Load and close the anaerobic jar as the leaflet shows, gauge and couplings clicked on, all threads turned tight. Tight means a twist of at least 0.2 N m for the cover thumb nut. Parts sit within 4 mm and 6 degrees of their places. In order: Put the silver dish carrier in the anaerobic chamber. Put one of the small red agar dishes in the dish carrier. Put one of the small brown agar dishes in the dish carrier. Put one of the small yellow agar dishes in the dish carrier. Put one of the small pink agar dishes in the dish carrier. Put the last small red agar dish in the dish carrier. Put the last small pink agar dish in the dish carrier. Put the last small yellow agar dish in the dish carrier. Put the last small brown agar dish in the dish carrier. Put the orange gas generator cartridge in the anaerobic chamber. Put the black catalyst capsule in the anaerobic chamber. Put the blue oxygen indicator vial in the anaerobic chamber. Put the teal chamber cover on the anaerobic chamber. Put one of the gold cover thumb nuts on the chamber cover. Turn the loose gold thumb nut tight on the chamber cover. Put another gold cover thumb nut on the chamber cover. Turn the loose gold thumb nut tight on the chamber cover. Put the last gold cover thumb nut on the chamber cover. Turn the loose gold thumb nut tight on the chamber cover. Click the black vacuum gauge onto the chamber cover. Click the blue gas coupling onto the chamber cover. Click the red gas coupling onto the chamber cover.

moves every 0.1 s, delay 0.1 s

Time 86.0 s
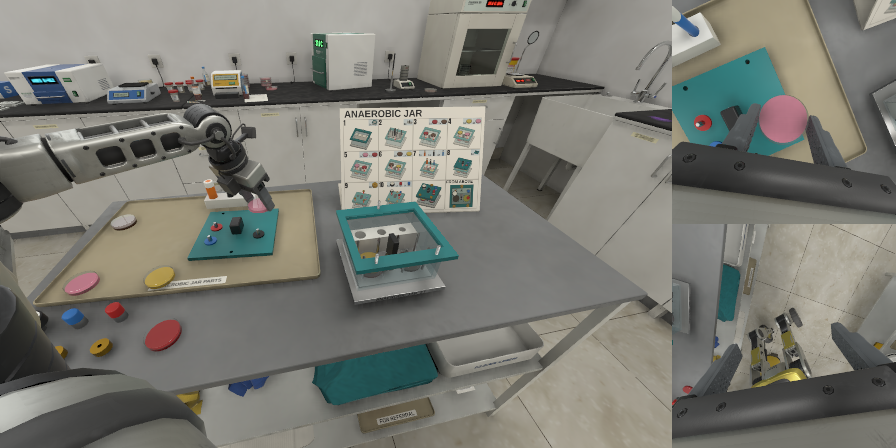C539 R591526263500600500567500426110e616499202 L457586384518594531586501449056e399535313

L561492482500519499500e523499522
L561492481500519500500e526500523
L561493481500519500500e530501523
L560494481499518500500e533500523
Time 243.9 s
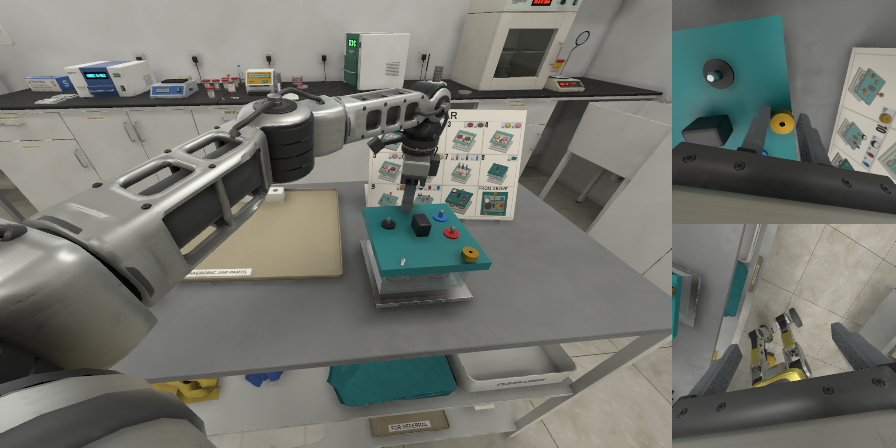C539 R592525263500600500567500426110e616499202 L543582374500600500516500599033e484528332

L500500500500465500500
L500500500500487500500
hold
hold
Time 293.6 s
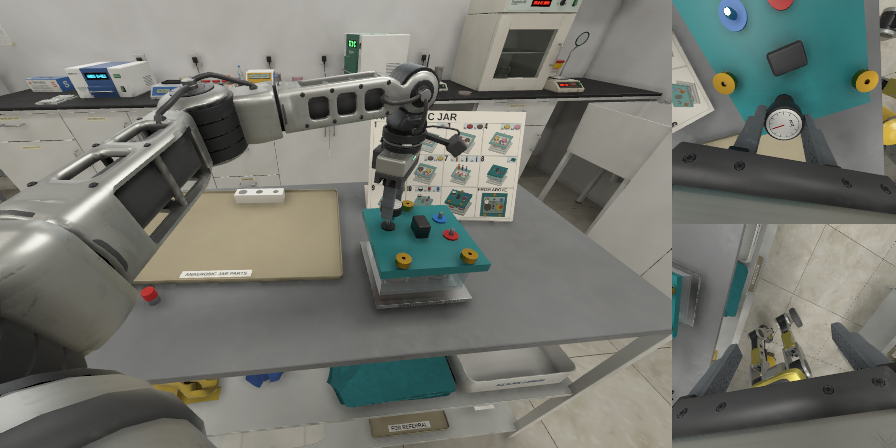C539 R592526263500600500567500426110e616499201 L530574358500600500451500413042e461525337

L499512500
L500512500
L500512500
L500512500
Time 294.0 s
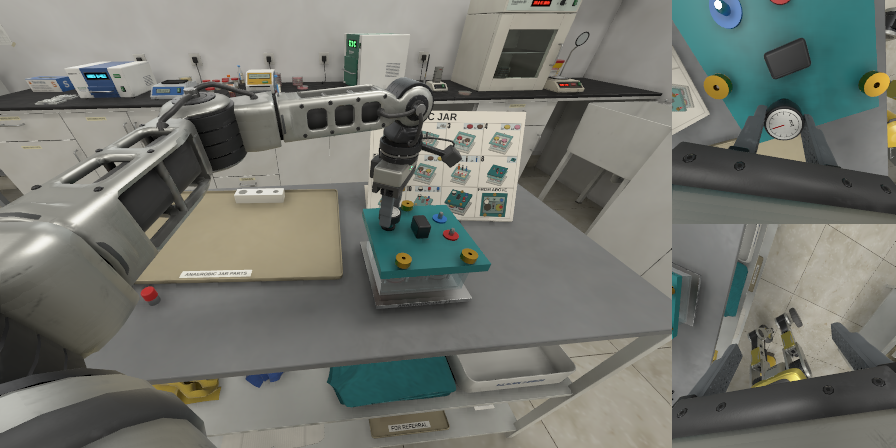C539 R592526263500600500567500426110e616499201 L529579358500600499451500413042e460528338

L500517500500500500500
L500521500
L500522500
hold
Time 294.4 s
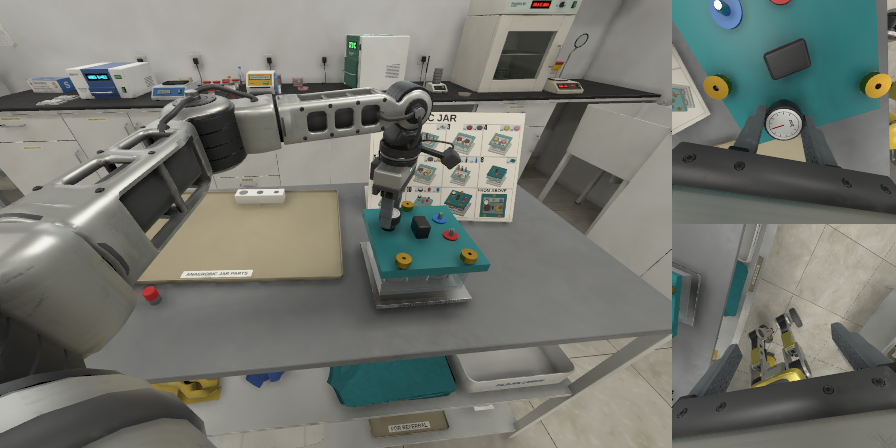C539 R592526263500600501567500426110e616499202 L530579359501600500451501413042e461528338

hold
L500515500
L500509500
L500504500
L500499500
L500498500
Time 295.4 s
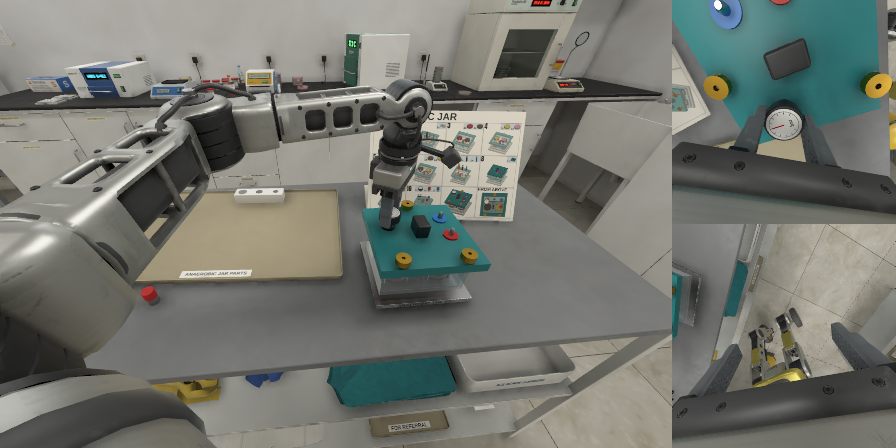C539 R592526263500600500567500426110e616499201 L530579358501600500451501413042e460528338

hold
L500500500
hold
hold
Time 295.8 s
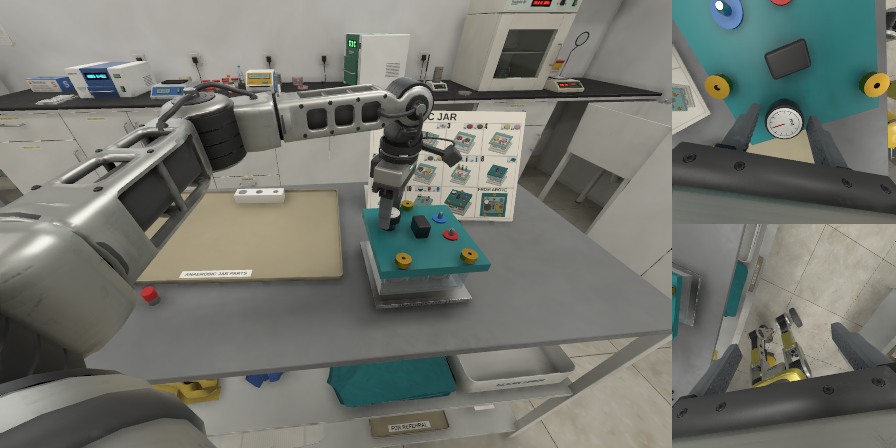C539 R592526263500600500567500426110e616499201 L530578358501600500451500413058e460528338

L500489500
L500478500
L500474500
L500476500
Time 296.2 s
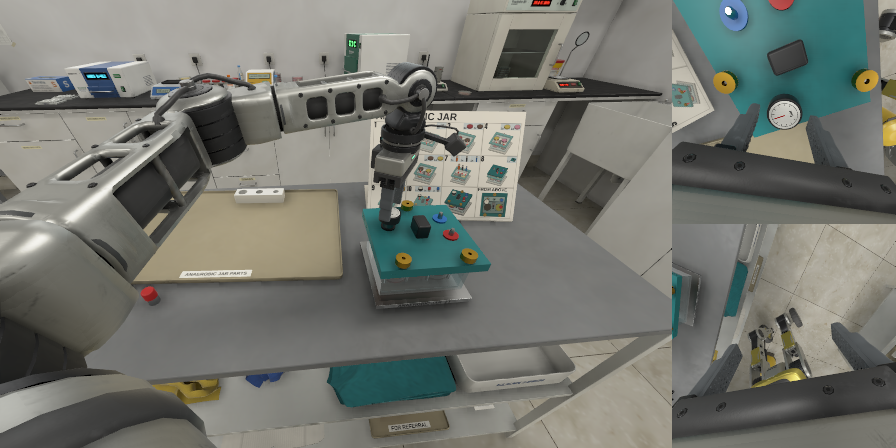C539 R592526263500600500567500426110e616499201 L530574358500600500451500413058e461526337

L500485500
hold
L500500500
hold
B500500499
B500500489
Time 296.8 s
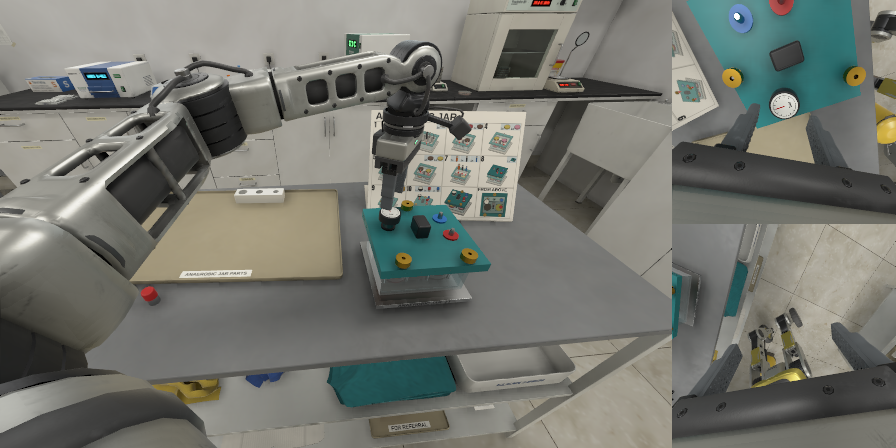C539 R592526263500600500567500426110e616499201 L529567358500600500451500413058e461523337

B500500474
R501500499 L501500499 B500500464
B500500467
B500500481
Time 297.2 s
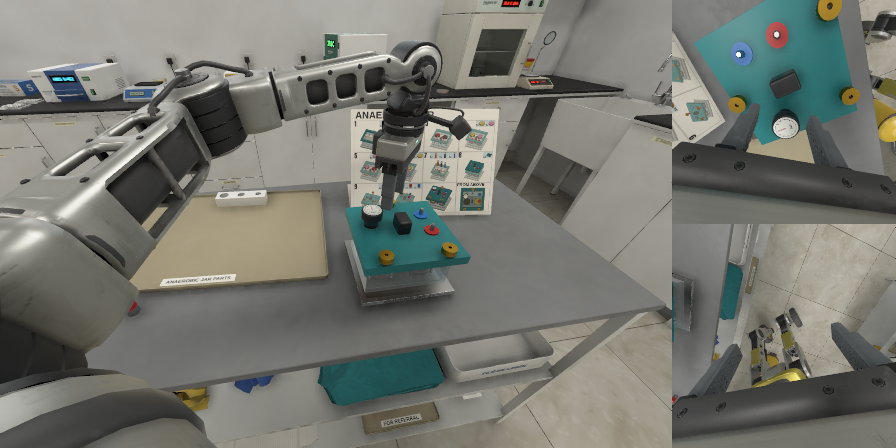C539 R592526263500600500567500426110e616499203 L530567358500600500451500413058e459523337

R499500501
hold
hold
L500500500
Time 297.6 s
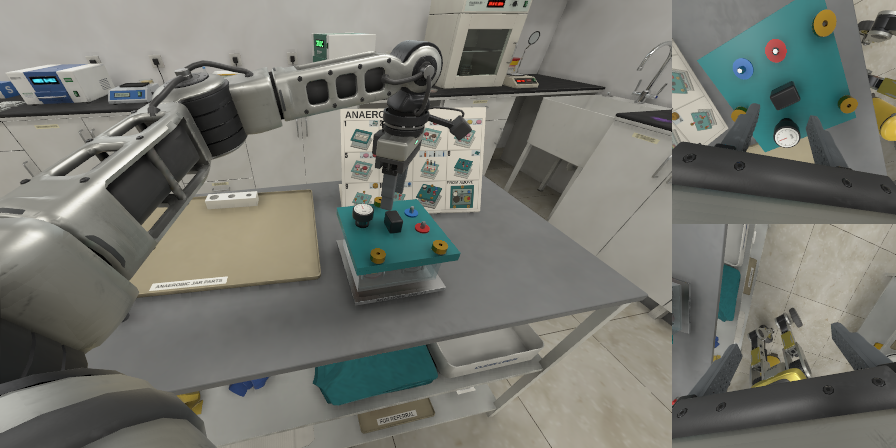C539 R592526263500600500567500426110e616499201 L530567358500600500451500413058e461523337

hold
hold
L488501497500500500482
L474501493
L458504490
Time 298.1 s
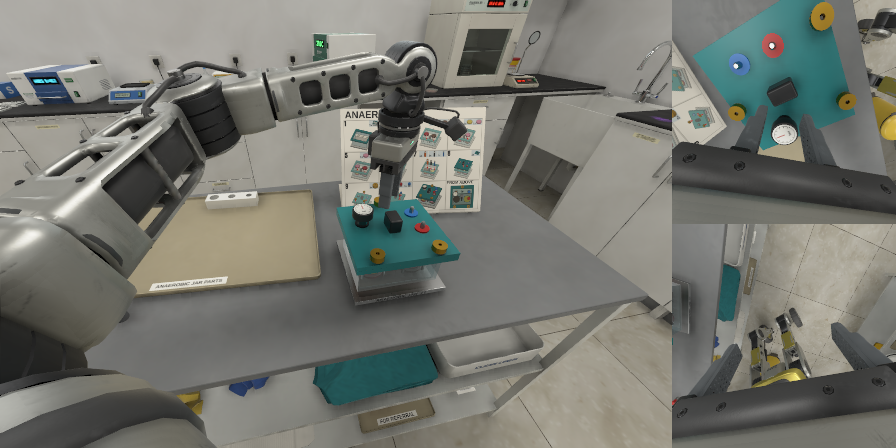C539 R592526263500600500567500426110e616499201 L526567357500600500451500413040e459523337

L448507488
L443509486
L442510486
L441511487
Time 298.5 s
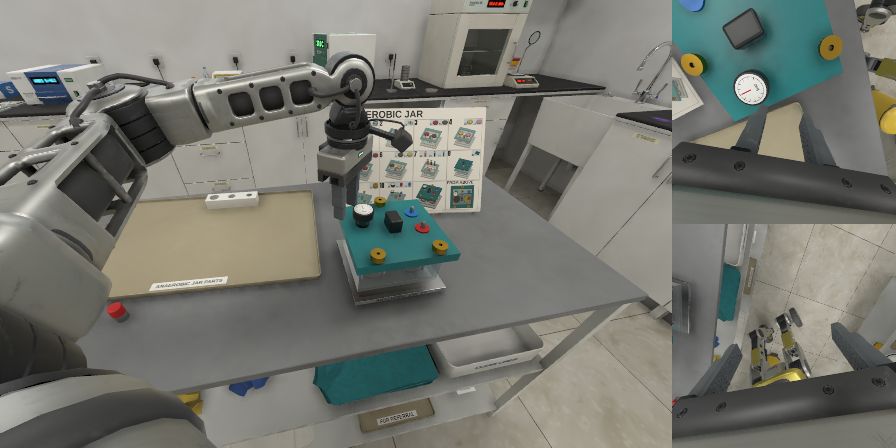C539 R592526263500600500567500426110e616499201 L507570353501600500451501413040e437525336

L440511488
L439511490
L440512492
L440512493
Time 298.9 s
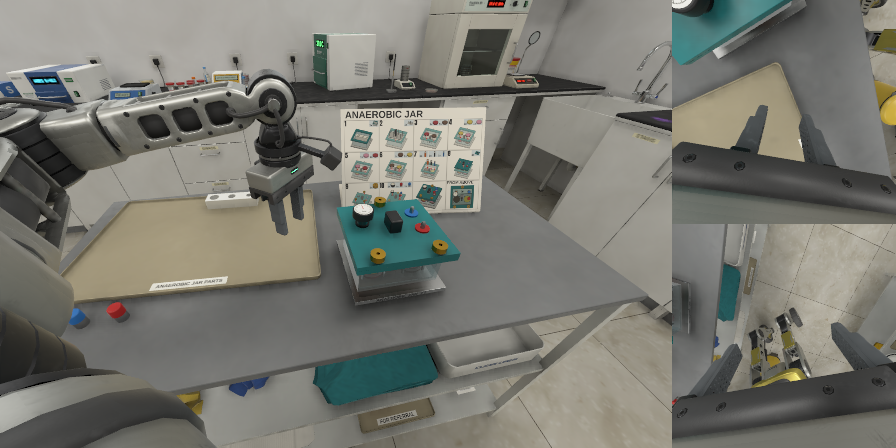C539 R592526263500600500567500426110e616499201 L481575348501600500451501413040e413529325

L440512493
L441511491
L441511490
L441511488
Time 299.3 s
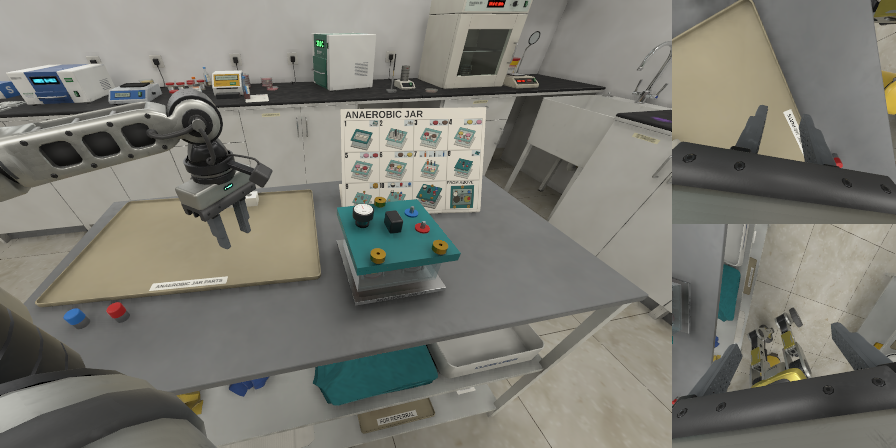C539 R592526263500600500567500426110e616499201 L452580344501600500451500413040e394532307

Re500500500 L442512485e476506447
L443512481e481506446
L444512479e486506445
L444512478500500501500
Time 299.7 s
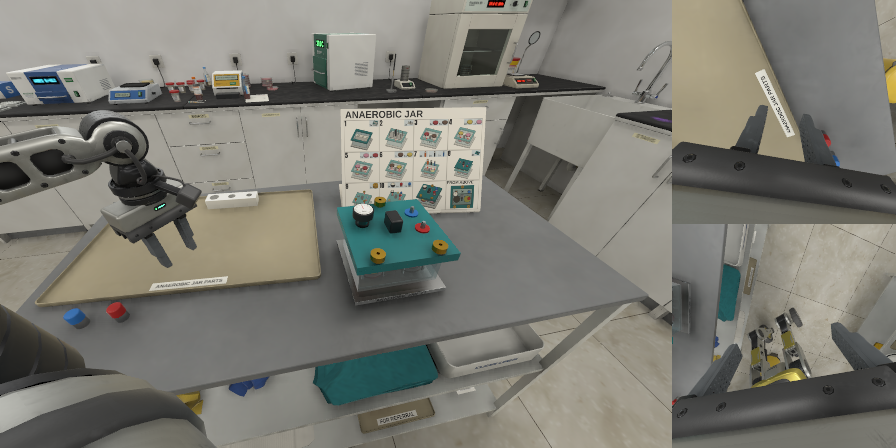C539 R592526263500600500567500426110e616499201 L426585338501600500451500413040e383534284

L445513478
L445514478e499501455
L445515480e502504462
L446515481
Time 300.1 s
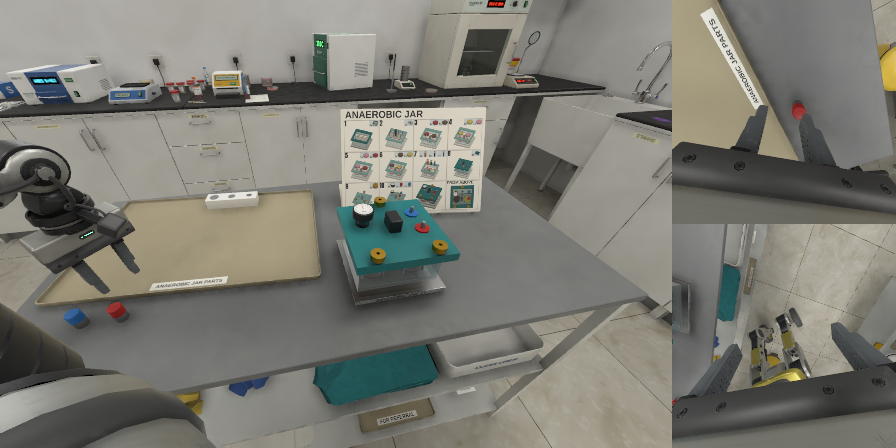C539 R592526263500600500567500426110e616499201 L402591328500600500451500413040e380535262

L449516484
L459515488
L473513492
L487507496e501505495
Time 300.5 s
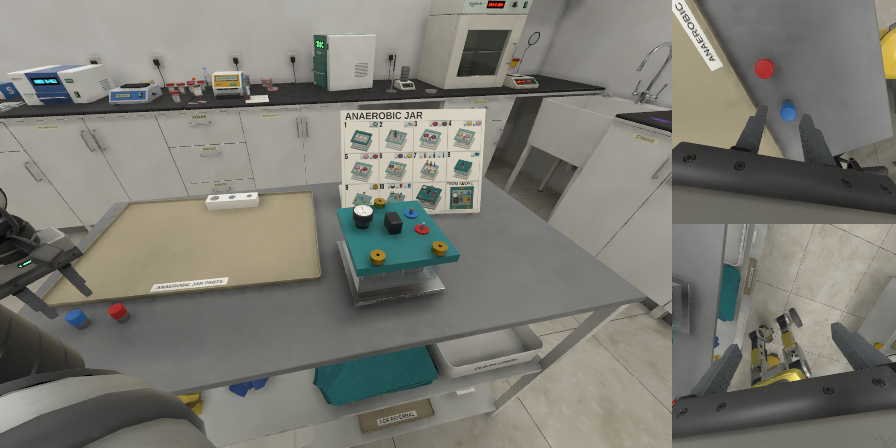C539 R592527263500600500567500426110e616500201 L382599322501600500451500413040e381536251

L496502499e500503500
Le500502500
hold
hold
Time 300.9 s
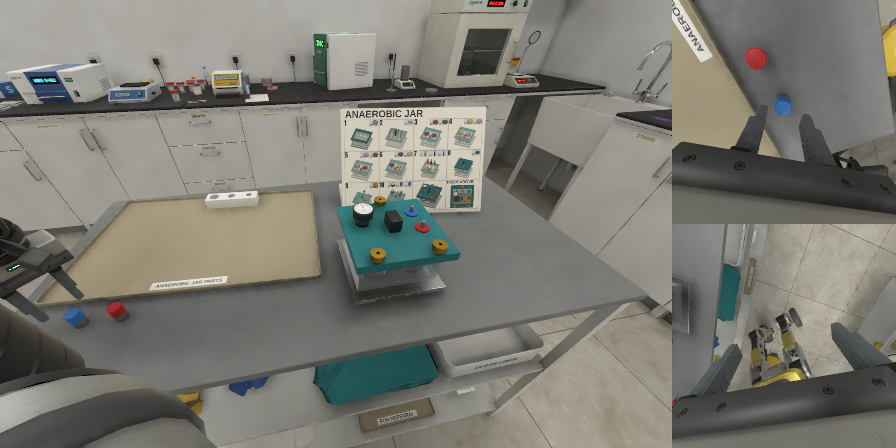C539 R592526263500600500567500426110e616499201 L380599322500600500451500413040e381537250

L500513501
L500524503
L500525502
L500519500
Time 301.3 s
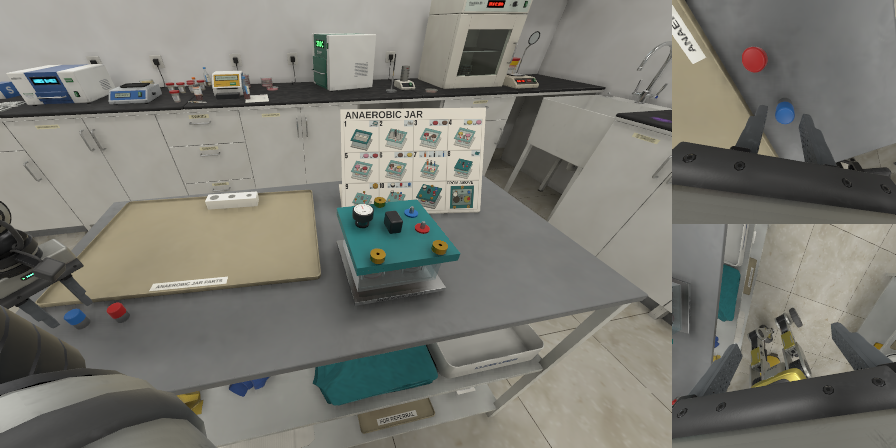C539 R592527263500600500567500426110e616499201 L380606322500600500451500413040e381538251

L500510500
hold
hold
hold
L500500500500500500460
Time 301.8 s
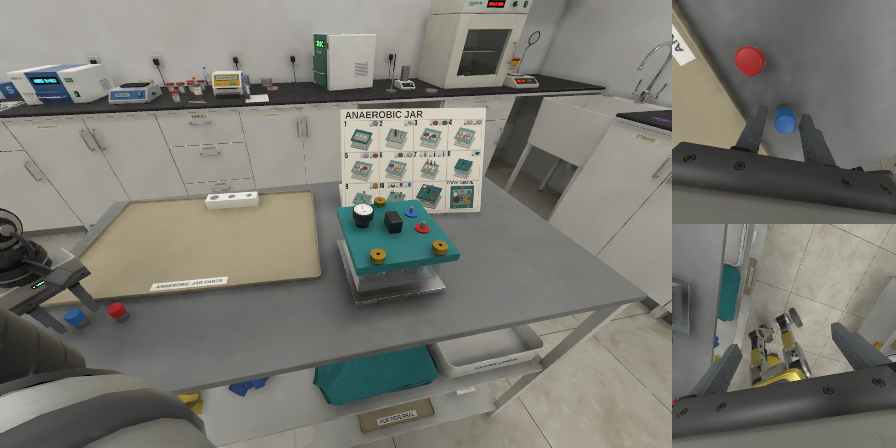C539 R592527263500600500567500426110e616499201 L380610322500600500451500413040e381538252

hold
hold
hold
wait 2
L503488501e500499499
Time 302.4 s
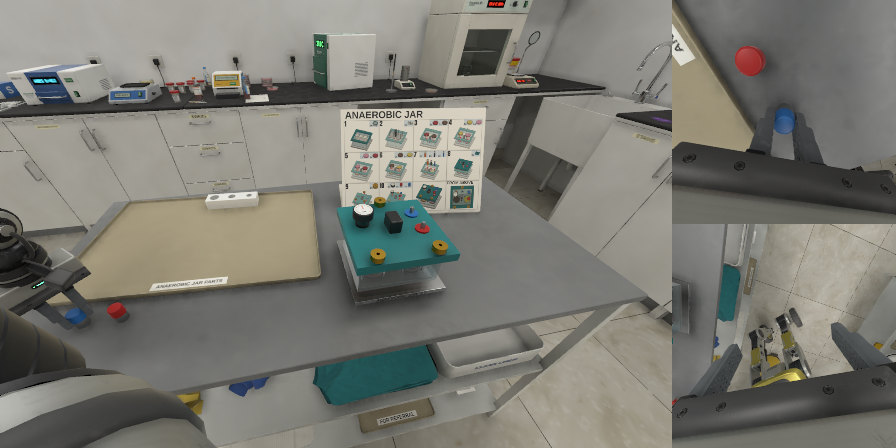C539 R592527263500600500567500426110e616499201 L380610322500600500451500413022e381538252

L508475502e500496499
L521465506e499493502
L535462511e498493509
L545465515e497495519
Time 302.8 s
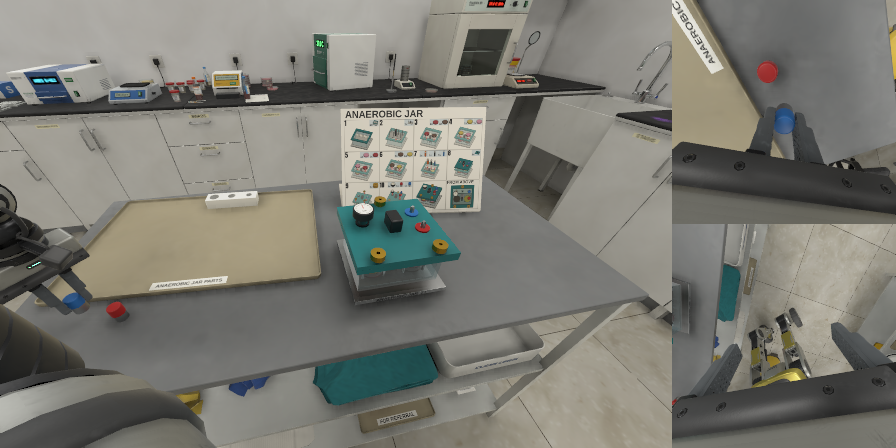C539 R592526263500600500567500426110e616499201 L387598324500600500451500413022e381536252

L550470518e497497528
L552475520e498500536
L553478522e500498543
L554481523e503497548
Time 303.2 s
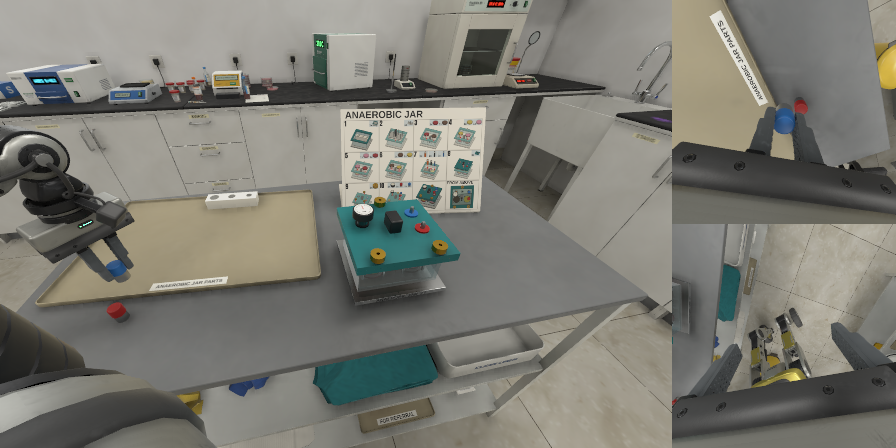C539 R592527263500600500567500426110e616499201 L408586332500600500451500413022e380535264

L555483522e508497553
L556484522e512497554
L556485521e517497555
L557487519
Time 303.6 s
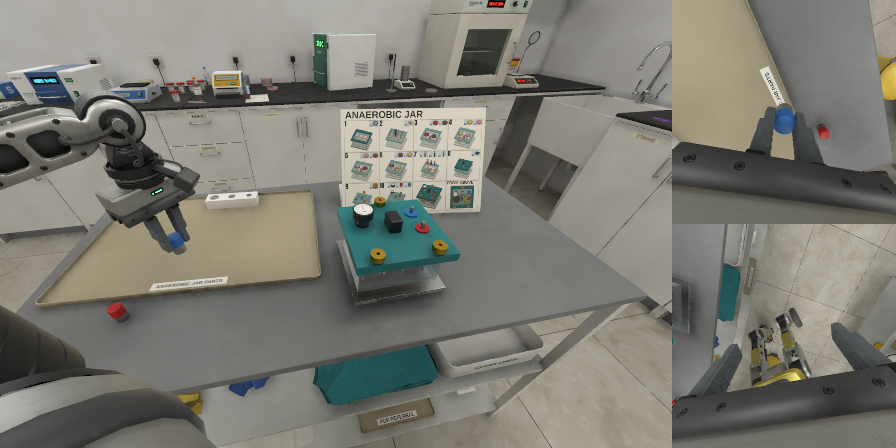C539 R592527263500600500567500426110e616499201 L433578341500600500451500413022e383534286

L558488517
L559488515
L559489514
L559490513
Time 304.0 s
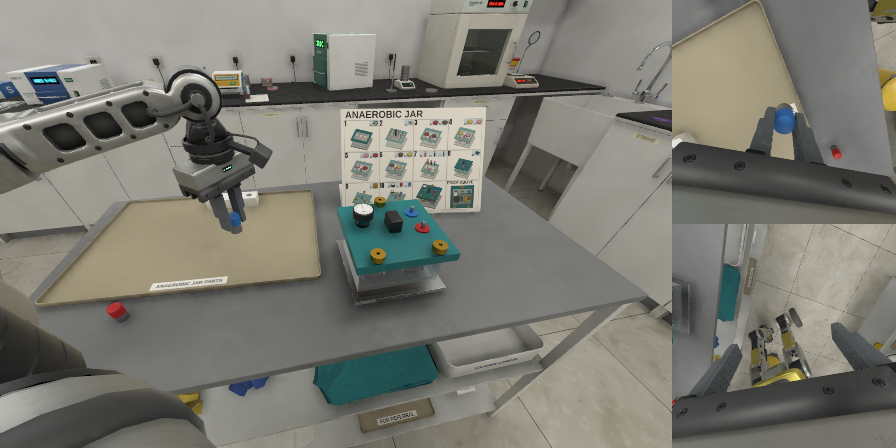C539 R592526263500600500567500426110e616499201 L458572348500600500451500413022e395531309

L560491512
L560491513
L560492514501500500500e552490531
L560493514
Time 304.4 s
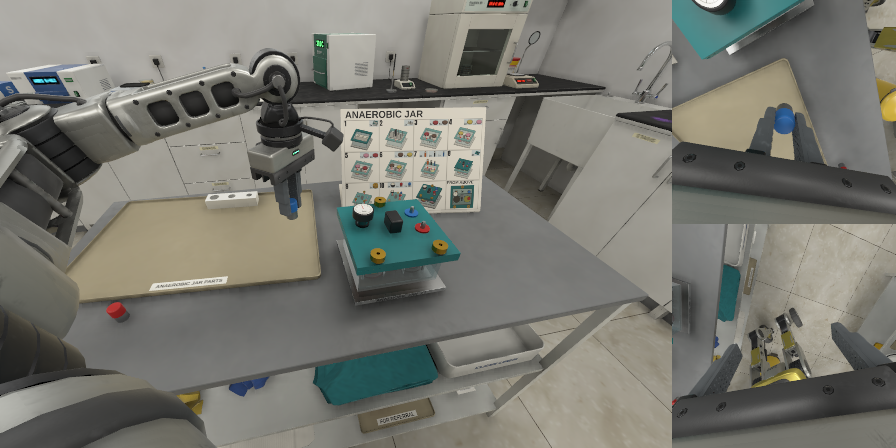C539 R592526263500600500567500426110e616499201 L484569354500600499451499413022e416529327

L560495515
L560497516
L559498517
L559499518
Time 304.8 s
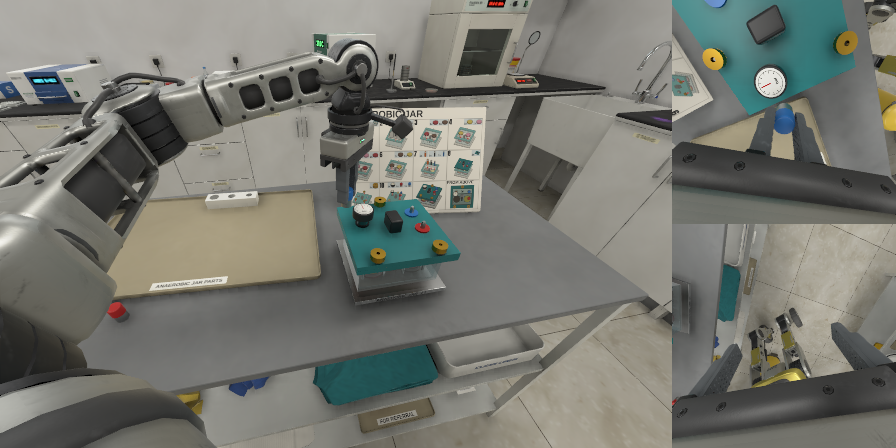C539 R592526263500600500567500426110e616499201 L511567360499600500452499413022e441526336

L559502518
L556507518
L551511517
L538515513
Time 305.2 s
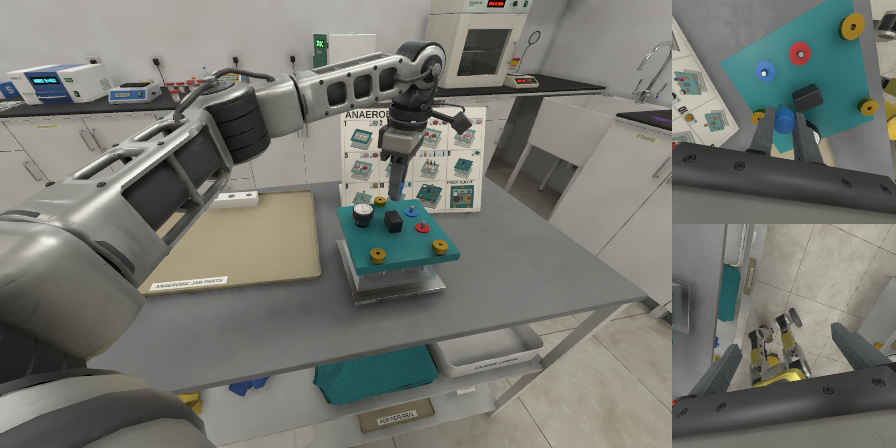C539 R592526263500600500567500426110e616499201 L536568367499600499452499412022e469524336

L523518508
L510513505
hold
hold
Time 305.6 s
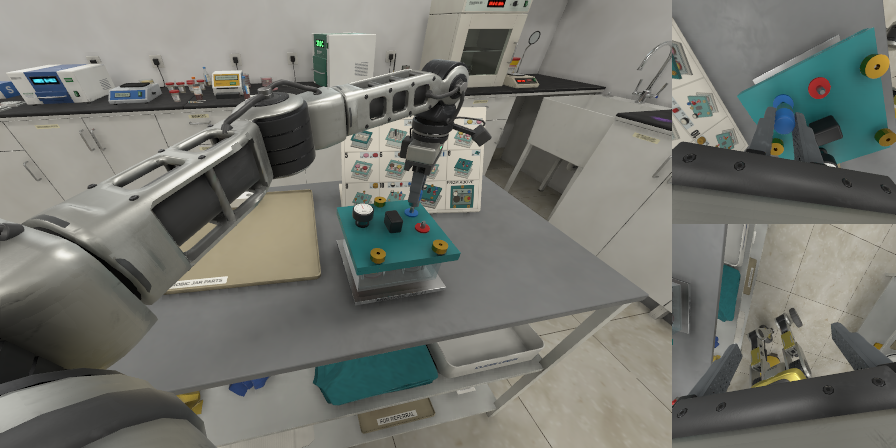C539 R592526263500600500567500426110e616499201 L545574369500600500451500413022e484527332

hold
L499505501
L499510501499500500500
L499512501
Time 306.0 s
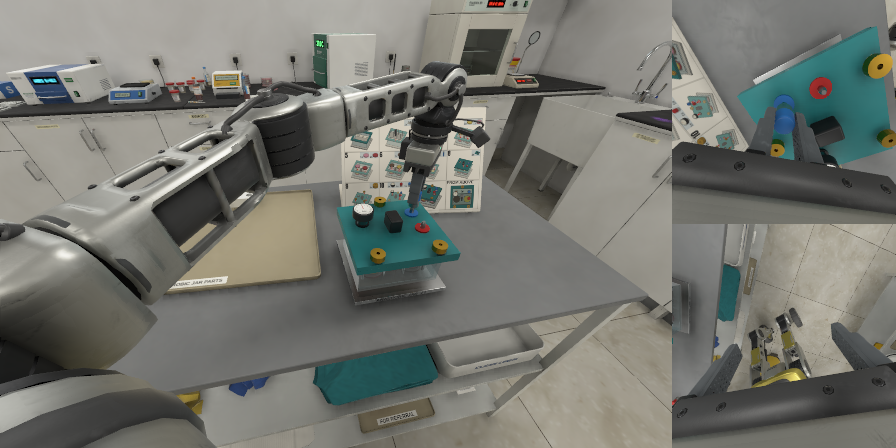C539 R592526263500600500567500426110e616499201 L545575370500600500451500413022e484527332

L500512501
L500513500
L500516501
L500520501500500500500
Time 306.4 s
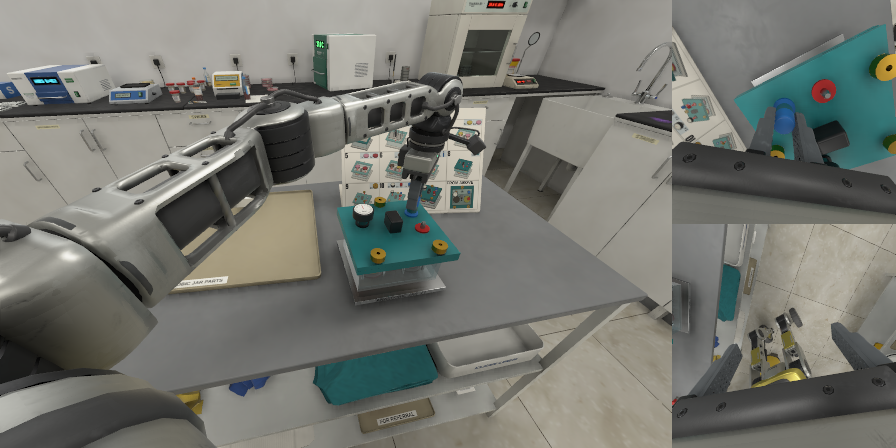C539 R592526263500600500567500426110e616499202 L545578370500600500451500413022e484529332

L500522501
L499520501
hold
hold
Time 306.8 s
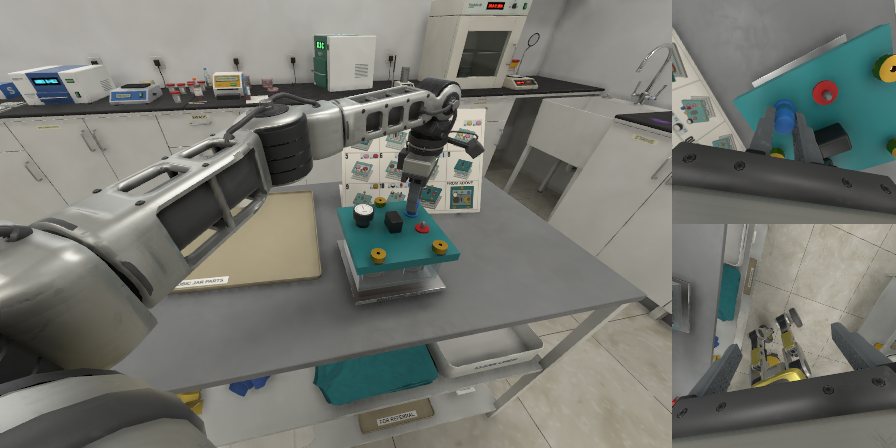C539 R592526263500600501567500426110e616499202 L545580371501600501451501413022e483530333

hold
L500515501
L500509501
L500504501
L499499501
L499498501
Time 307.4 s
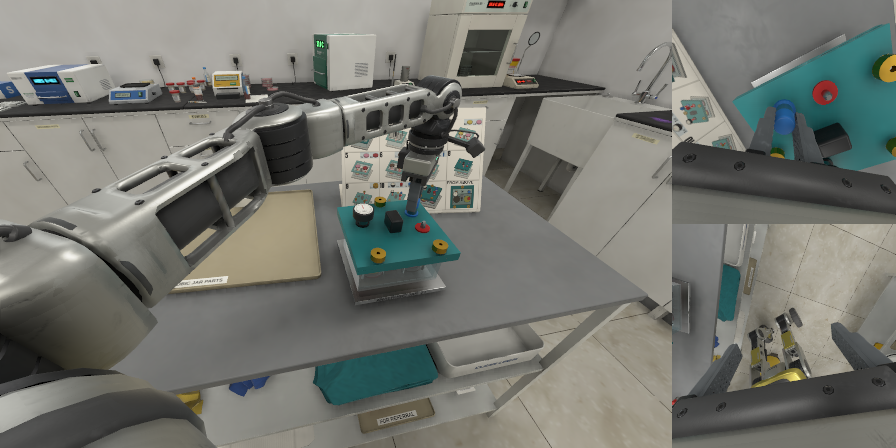C539 R592526263500600500567500426110e616499202 L545579370501600500451500413022e483530332

hold
hold
L500498501500500500518
hold
